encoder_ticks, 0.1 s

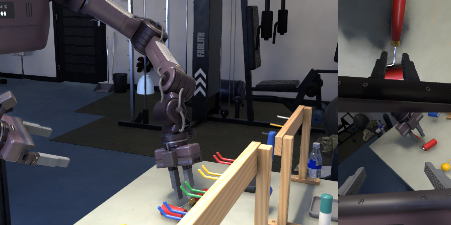R joints -21 60 -19 122 -30 13 -134, 341 -85 192, 28 88 -37, 86 -41 -31, 110. L joints 49 37 -77 79 -48 -30 20, 541 150 38, 29 -12 -95, 95 -3 30, 26. Torso joints 857. Camera 1066 -739 507, -53 82 -24, 84 54 0
1808,2727,1828,3431,1706,2201,524,110,2605,2466,1176,2944,1499,1707,2271,26,857

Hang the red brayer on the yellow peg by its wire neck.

1807,2727,1828,3432,1706,2201,523,110,2597,2446,1169,2904,1529,1719,2246,15,857
